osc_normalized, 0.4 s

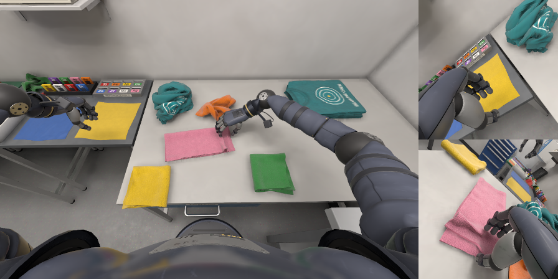R 538 -82 858, -3 19 -98, -15 97 19, 45, tips 14 17 125, 22 76 125, 4 77 125, -12 77 121, -27 79 109. L 485 430 1002, 0 0 -100, -100 0 0, 31, tips 15 -24 124, 21 -70 125, 4 -70 125, -12 -71 121, -28 -73 109. Base. Head 0 56. Camera 121 0 1428, 56 0 -83, 0 -100 0

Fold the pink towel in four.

[0.002, -0.003, -0.108, 0.000, 0.000, 0.000, 0.10, 0.004, 0.006, -0.007, -0.006, 0.001, 0.000, 0.000, 0.000, 0.000, 0.000, 0.000, 0.000, 0.000, 0.000, 0.000, 0.000, 0.000, 0.000, 0.000, 0.000, 0.000, 0.36, 0.000, 0.000, 0.000, 0.000, 0.000, 0.000, 0.000, 0.000, 0.000, 0.000, 0.000, 0.000, 0.000, 0.000, 0.000, 0.000, 0.000, 0.000, 0.000, 0.000]
